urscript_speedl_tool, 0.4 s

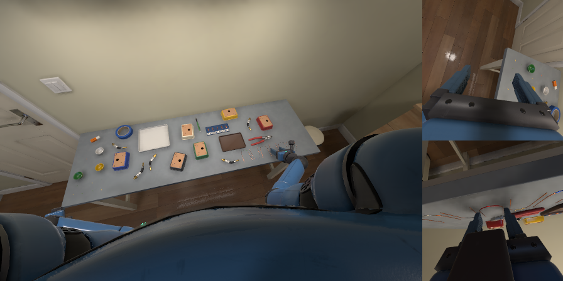R 438 887 438, -13 71 70, -98 0 -18, 50. L -656 736 9, -57 82 9, -27 -29 92, 94. Base. Head -11 60. Camera 910, 0 87 50, 100 0 0

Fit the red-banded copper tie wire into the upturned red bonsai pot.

speedl(in_tool([-0.075, 0.011, -0.064, 0.20, 0.19, -0.47]), a=5) # right
rq_move(119) # right
speedl(in_tool([0.000, 0.000, 0.000, 0.00, 0.00, 0.00]), a=5) # left
rq_move(0) # left
set_base([0.000, 0.000, 0.000])
set_head([0.00, 0.00])
